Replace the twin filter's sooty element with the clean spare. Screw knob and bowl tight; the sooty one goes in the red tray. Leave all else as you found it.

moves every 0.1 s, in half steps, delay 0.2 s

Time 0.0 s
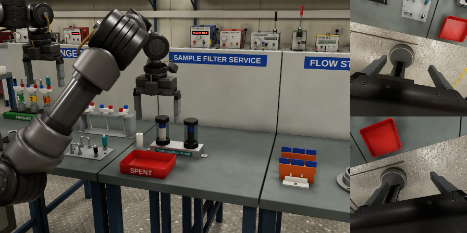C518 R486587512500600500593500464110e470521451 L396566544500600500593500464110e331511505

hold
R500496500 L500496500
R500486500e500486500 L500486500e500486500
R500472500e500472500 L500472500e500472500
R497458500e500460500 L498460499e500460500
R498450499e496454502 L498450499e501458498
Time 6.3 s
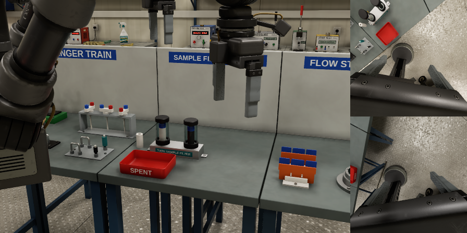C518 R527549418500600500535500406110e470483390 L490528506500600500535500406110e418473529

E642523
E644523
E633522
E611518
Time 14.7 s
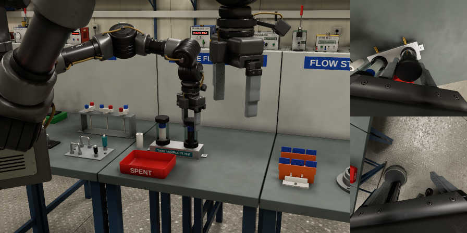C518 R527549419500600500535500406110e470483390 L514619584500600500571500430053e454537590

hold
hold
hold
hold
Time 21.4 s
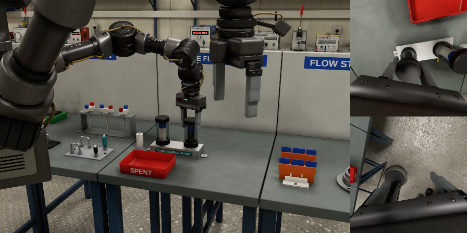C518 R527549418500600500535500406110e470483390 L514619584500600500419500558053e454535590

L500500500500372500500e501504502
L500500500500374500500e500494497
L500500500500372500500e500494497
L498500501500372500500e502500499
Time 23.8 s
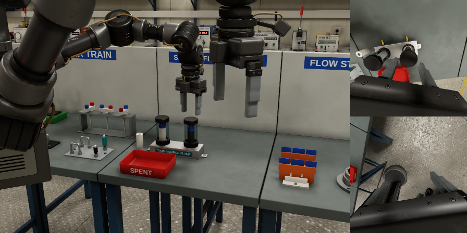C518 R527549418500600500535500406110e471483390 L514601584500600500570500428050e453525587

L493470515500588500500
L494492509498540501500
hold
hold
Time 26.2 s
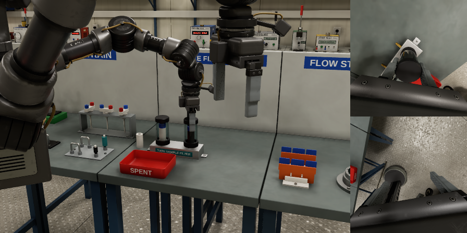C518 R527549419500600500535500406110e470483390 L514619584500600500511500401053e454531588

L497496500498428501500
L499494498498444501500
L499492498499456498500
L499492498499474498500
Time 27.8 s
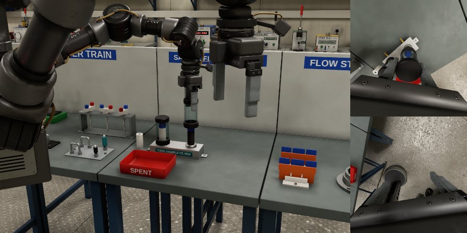C518 R527549418500600500535500406110e470483390 L514597583500600499520499402053e452521585

L477488549500622500500e482486523
L469506570500622500500e476502545
L461528586500624500500e472514560
L457542594500624500500e470522567
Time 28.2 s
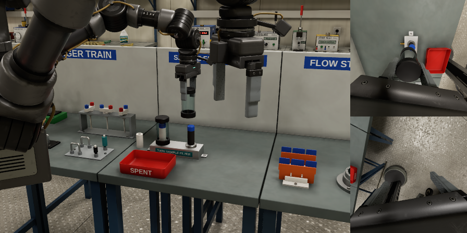C518 R527549418500600500535500406110e470483390 L511591590500600499438499421053e448512584

L457556596502622499500e469534572
L457566596502624499500e470544571
L459578587500624500500e474558566
L464586579500624500500e479566560
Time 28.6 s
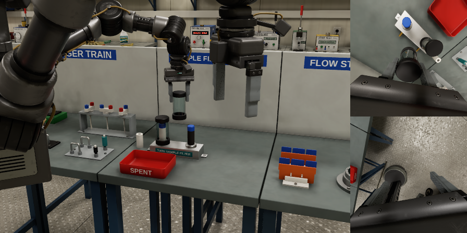C518 R527549419500600500535500406110e470483390 L503600609500600500400500496053e442517597

L475590558502622499500e489568545
L482590540502622499500e492568536
L490574517502604499500e497554522
L496552505500580500500e498536511
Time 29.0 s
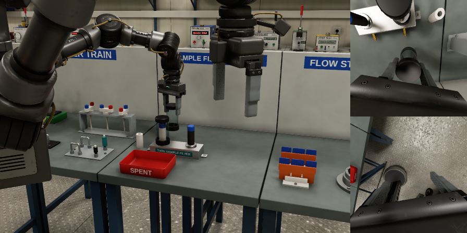C518 R527549419500600500535500406110e470483390 L496618624499600500433499574053e438530609

L500528497500546500500e502522503
L500516497e501514502
L500504500e498502501
L498502501
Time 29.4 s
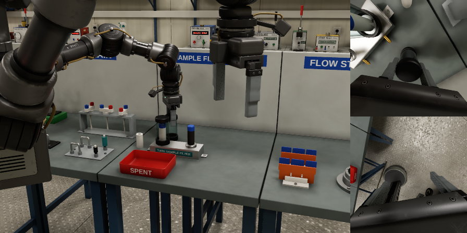C518 R527549419500600500535500406110e470483390 L495628625500600501475499597053e438538612

hold
hold
L500502500500500500510
hold
hold
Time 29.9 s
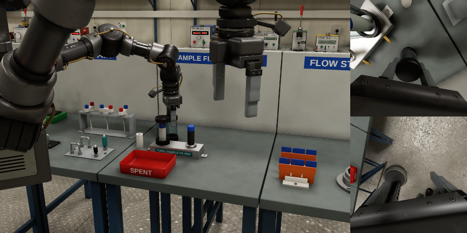C518 R527549418500600500535500406110e470483390 L495629625500600500475500597053e438539612

hold
L500484500500504500500
L500458500500512500500
L500430497500528500500
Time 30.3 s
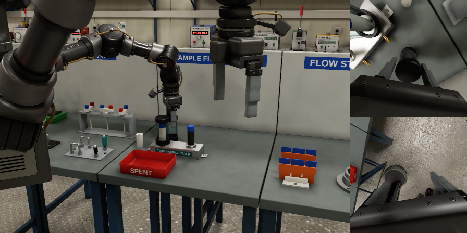C518 R527549419500600500535500406110e470483390 L495629625500600500475500597063e438539612

L502410493500544500500
L507410480500560500483
L518428457500576500500
L529454434501590502500e522466462
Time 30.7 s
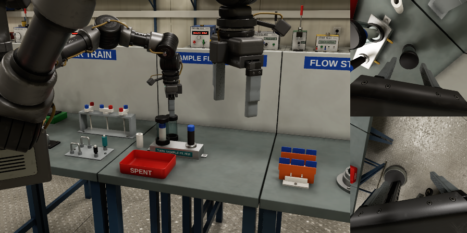C518 R527549419500600500535500406110e470483390 L496614624500600500498500600063e437531611

L542474412500602500500
L547494399500610500500e538488450
L548506393500614500500e543500446
L546516394500616500500e546510444
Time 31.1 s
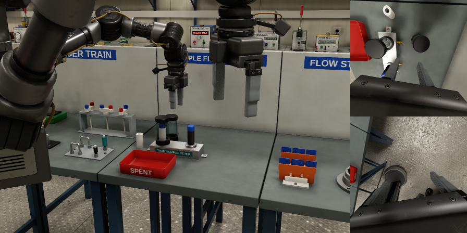C518 R527549419500600500535500406110e470483390 L502606610500600500559500581046e440522603

L543524404500614500500
L535532422500606500500
L524536445500598500500
L513536471498584501500
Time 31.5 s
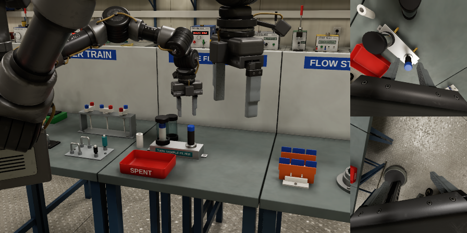C518 R527549418500600500535500406110e470483390 L512609589500600501599499512046e449523592

L506536488497572500500
L502532499499554498500
L498528501499536498500
L498518501500520500500
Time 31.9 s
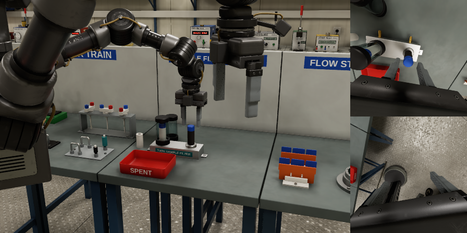C518 R527549418500600500535500406110e470483390 L514617583500600499590500457046e453524585

hold
hold
hold
hold
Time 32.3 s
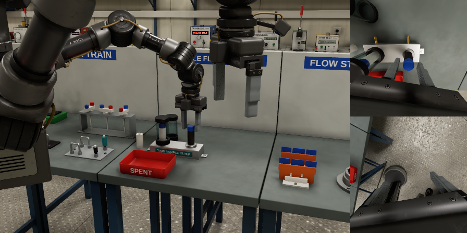C518 R527549418500600500535500406110e470483390 L514620584500600499584500445046e454526585

L500500500500500500469
L500500500
hold
hold
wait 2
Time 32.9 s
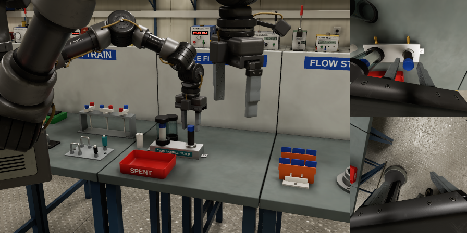C518 R527549418500600500535500406110e470483390 L514620584500600499584500445045e454526585

hold
hold
L500500500500494500500
L500498500500462500500
L500498500500424500500
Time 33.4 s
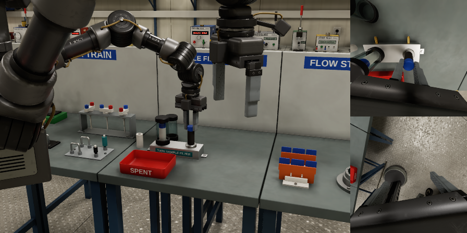C518 R527549419500600500535500406110e470483390 L514620584500600500584500445025e454526585

L500498500502394499500
L501498502502380499500
L500498500500376500500
L500498500500376500500
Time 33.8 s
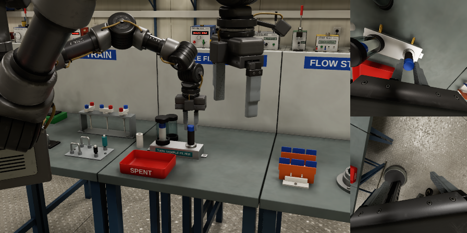C518 R527549419500600500535500406110e470483390 L514620584500600500599500488025e454528587

L500498500500376500500
L500498500502376499500
L500498500502376499500e501512504
L500498500502374499500e500500500
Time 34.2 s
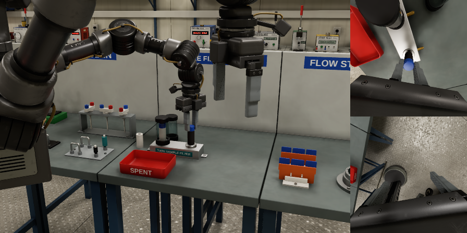C518 R527549419500600500535500406110e470483390 L514620584500600500572500569025e454534589

L500498500502376499500e500496497
L500498500500376500500e502498496
L500498500500376500500e502502499
L500498500500374500500e502500499
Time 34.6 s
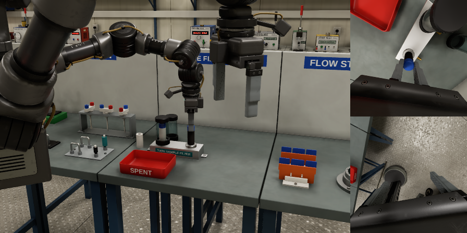C518 R527549419500600500535500406110e470483390 L514620584500600500492500600025e454535590

L500498500501374502500e499500498
L500498500501376502500e501496494
L500498500501374502500e499500498
L499498498501374502500e500500497
